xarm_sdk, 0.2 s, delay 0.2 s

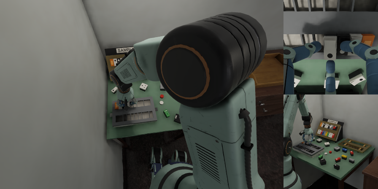R 323 346 60, 0 2 -100, 25 97 1, 38, tips 0 -28 146, 24 14 146, -23 13 146. Base. Camera 42 219 666, 49 7 -87, 13 -99 0
arm.set_servo_cartesian([323.1, 345.7, 60.3, 179.1, -0.2, 165.7])
arm.set_gripper_position(230)
arm.move_thumb(0.0, -27.5, 146.2)
arm.move_index(24.2, 13.7, 145.6)
arm.move_middle(-22.9, 12.8, 146.0)
base.move(0.0, 0.0, 0.0)

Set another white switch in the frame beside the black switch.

arm.set_servo_cartesian([322.2, 345.5, 77.5, 179.1, -0.3, 166.7])
arm.set_gripper_position(155)
arm.move_thumb(0.0, -18.3, 147.2)
arm.move_index(15.9, 9.3, 146.9)
arm.move_middle(-20.1, 11.0, 146.0)
base.move(0.0, -0.1, 0.0)
